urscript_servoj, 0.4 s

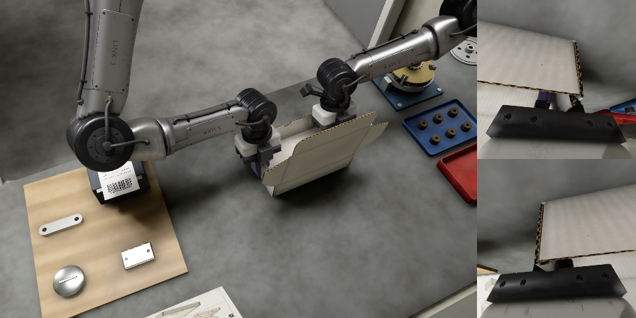R joints 41 33 -102 117 18 -81 98, 297 -103 23, 28 -1 -96, 1 100 0, 9. L joints 46 34 -107 119 19 -79 101, 299 103 29, 30 -1 -95, 1 100 -1, 18. Torso joints 469. Base. Camera 715 -377 866, -46 24 -85, 43 90 2
servoj([0.7214, 0.5839, -1.7789, 2.0507, 0.3184, -1.4127, 1.7075]) # right
rq_move(230) # right
servoj([0.7973, 0.5877, -1.8598, 2.0716, 0.3278, -1.3858, 1.7586]) # left
rq_move(205) # left
set_torso([0.469])
set_base([0.000, 0.000, 0.0000])

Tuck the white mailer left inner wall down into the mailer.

servoj([0.7047, 0.5774, -1.7916, 2.0319, 0.2606, -1.4064, 1.7268]) # right
rq_move(255) # right
servoj([0.7921, 0.5998, -1.8674, 2.0726, 0.3073, -1.3786, 1.7578]) # left
rq_move(235) # left
set_torso([0.468])
set_base([0.000, 0.000, 0.0001])
